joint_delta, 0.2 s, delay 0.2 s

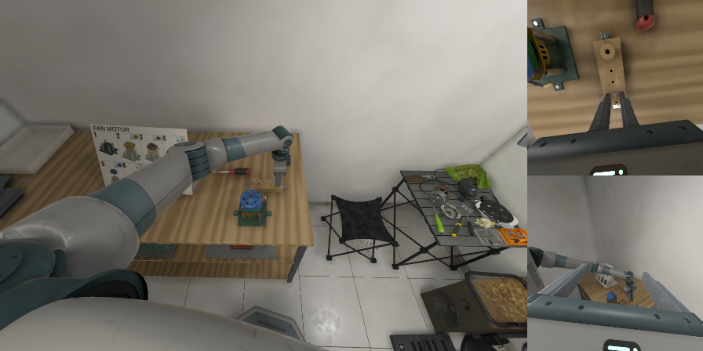R joints 21 38 36 125 -60 88 -4, 442 -312 1435, 35 93 -7, 89 -36 -27, 128. L joints 60 16 -77 60 63 -79 -32, 700 119 895, 0 0 -100, 97 26 0, 20. Torso joints 924. Base. Head 16 51. Camera 130 19 1644, 61 18 -77, 28 -96 0

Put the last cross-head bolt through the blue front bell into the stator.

L500499500499500499500480 E501500
